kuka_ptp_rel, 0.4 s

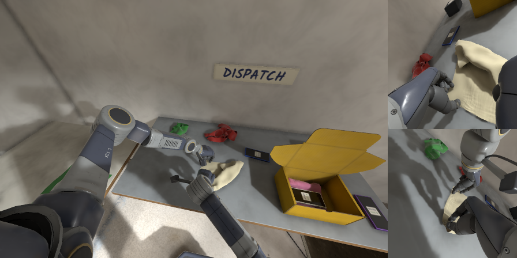R joints -25 15 -25 92 -24 -84 54, 432 35 34, -1 0 -100, 100 -10 -1, 0, tips 14 38 125, 16 52 126, 7 45 63, -10 43 56, -22 42 51. L joints 13 85 -133 63 121 -14 -17, 574 24 15, -1 1 -100, -63 77 1, 20, tips 15 -22 125, 15 -71 125, 6 -44 74, -10 -40 66, -21 -39 60. Torso joints 616. Base. Head 10 42. Camera 116 15 683, 73 13 -67, 17 -98 0

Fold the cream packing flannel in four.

R: PTP_REL {A1 0.05, A2 0.10, A3 0.05, A4 -0.17, A5 0.10, A6 0.07, A7 -0.06}
L: PTP_REL {A1 0.14, A2 -1.02, A3 0.73, A4 -0.80, A5 -0.84, A6 -0.39, A7 -0.23}
